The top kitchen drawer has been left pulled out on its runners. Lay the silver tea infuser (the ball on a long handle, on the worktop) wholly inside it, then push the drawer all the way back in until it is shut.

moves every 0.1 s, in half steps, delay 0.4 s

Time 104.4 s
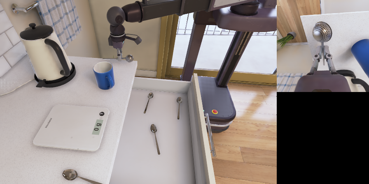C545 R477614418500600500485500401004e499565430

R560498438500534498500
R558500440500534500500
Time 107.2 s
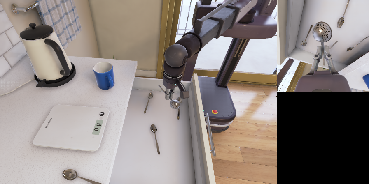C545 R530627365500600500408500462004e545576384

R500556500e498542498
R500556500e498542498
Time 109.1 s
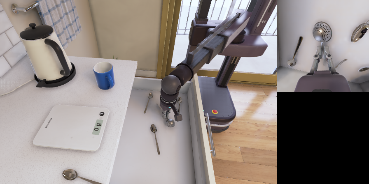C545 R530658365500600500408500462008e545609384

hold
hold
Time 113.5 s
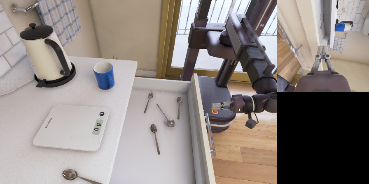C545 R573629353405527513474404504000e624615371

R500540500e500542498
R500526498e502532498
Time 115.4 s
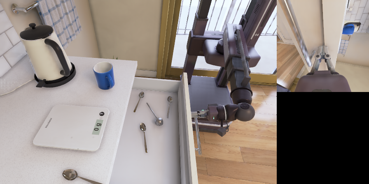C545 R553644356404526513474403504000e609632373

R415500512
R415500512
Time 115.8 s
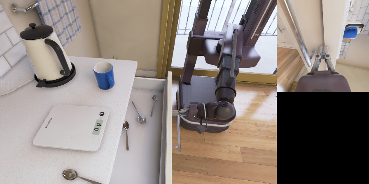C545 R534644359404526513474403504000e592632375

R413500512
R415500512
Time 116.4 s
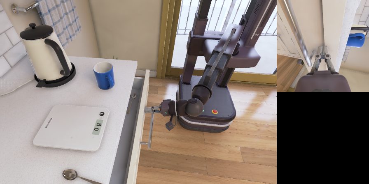C545 R505644363404526513474403504000e567632377

R454500505
R464498504
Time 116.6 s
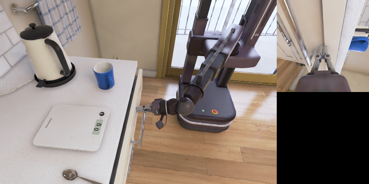C545 R496644364404526513474403504000e559632377

R474498504
R482500503
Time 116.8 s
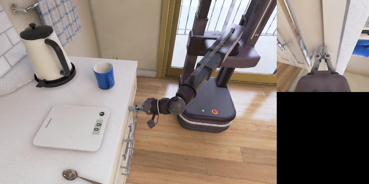C545 R489644365404526513474403504000e552632378

R490500503
hold
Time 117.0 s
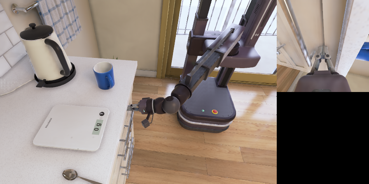C545 R484644365404526513474403504000e547632378

hold
hold
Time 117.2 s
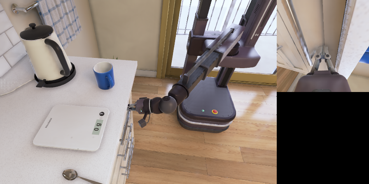C545 R481644366404526513475403504000e544632378

R516500499
R538500495
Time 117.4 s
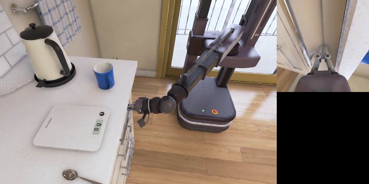C545 R481644366404526513474403504000e543632379

R559498490
R573500489
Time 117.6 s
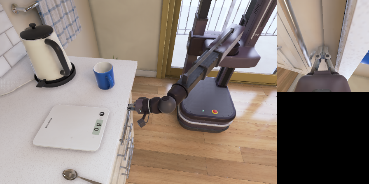C545 R481644366404526513474403504000e543632379

R579500489
R577500489500500500540
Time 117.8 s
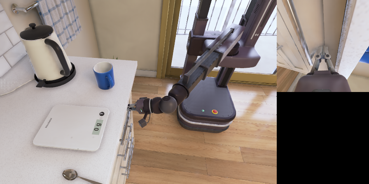C545 R483644366404526513474403504000e544632379

R562500492500500500540
R546500493500500500540
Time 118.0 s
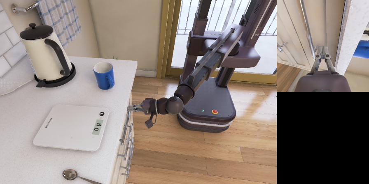C545 R491644364404526513474403504000e550632378

R524500496500500500540
R508500497500500500540
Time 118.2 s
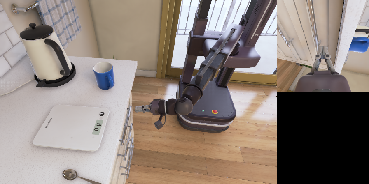C545 R500644363404526513474403504000e558632377

R500500500500500500539
hold
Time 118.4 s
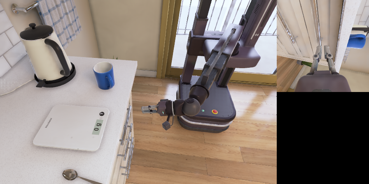C545 R506644363404526513475403504012e565632377

hold
hold
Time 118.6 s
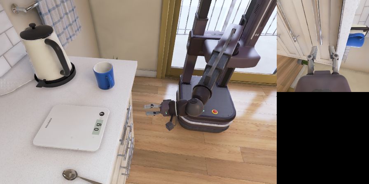C545 R508644362404526513475403504038e568632377

hold
hold
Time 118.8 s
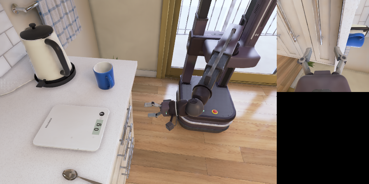C545 R508644362404526513475403504065e568632377

hold
hold
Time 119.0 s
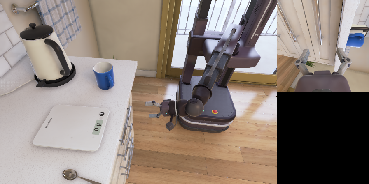C545 R508644362404526513475403504070e568632377

hold
hold
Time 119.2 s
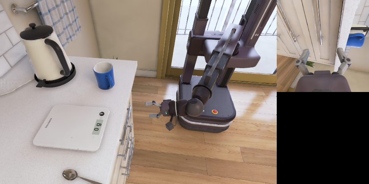C545 R508644362404526513475403504070e568632377

hold
hold
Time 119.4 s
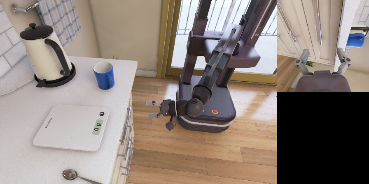C545 R508644362404526513474403504070e568632377

hold
hold
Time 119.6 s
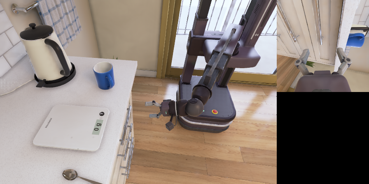C545 R508644362404526513474403504070e568632377

hold
hold
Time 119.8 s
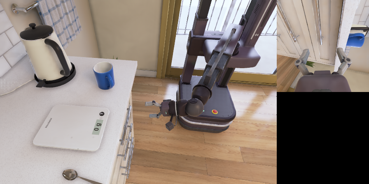C545 R508644362404526513475403504070e568632377

hold
hold
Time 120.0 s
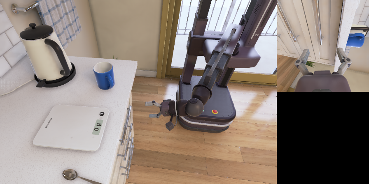C545 R508644362404526513474403504070e568632377

hold
hold
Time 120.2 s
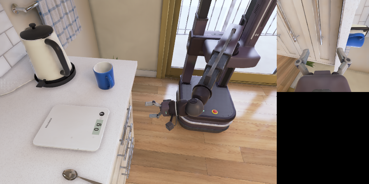C545 R508644362404526513475403504070e568632377

hold
hold
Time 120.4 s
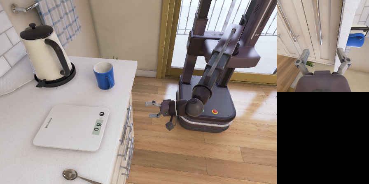C545 R508644362404526513474403504070e568632377

hold
hold
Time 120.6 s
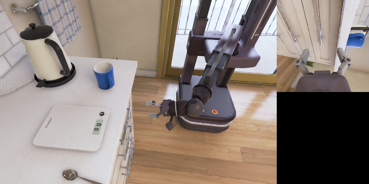C545 R508644362404526513474403504070e568632377

done
